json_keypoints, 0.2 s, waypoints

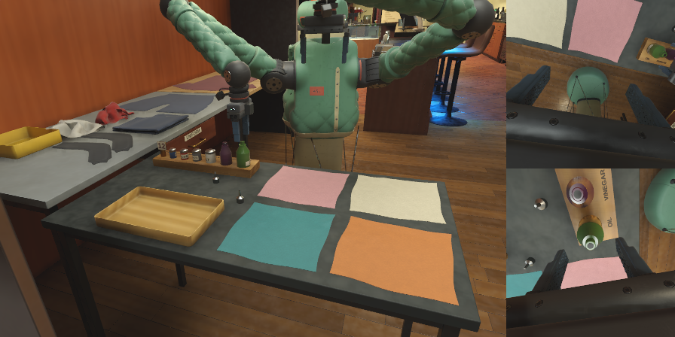R 622 -349 151, 0 1 -100, -96 29 0, 70. L 678 -79 403, 0 0 -100, -29 -96 0, 110. Base. Camera 1753 -198 525, -91 -9 -41, -8 100 -5
{"right": {"points": [622.4, -349.7, 271.4, 665.2, -361.9, 151.3, 579.4, -336.1, 151.5]}, "left": {"points": [678.4, -79.3, 523.3, 659.3, -141.2, 403.2, 697.2, -16.9, 403.4]}, "base": [0.0, 0.0, 0.000]}

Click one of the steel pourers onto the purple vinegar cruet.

{"right": {"points": [626.1, -352.9, 271.7, 667.7, -365.6, 151.7, 584.7, -340.7, 151.7]}, "left": {"points": [678.1, -79.2, 523.5, 659.1, -141.2, 403.4, 697.0, -16.8, 403.6]}}
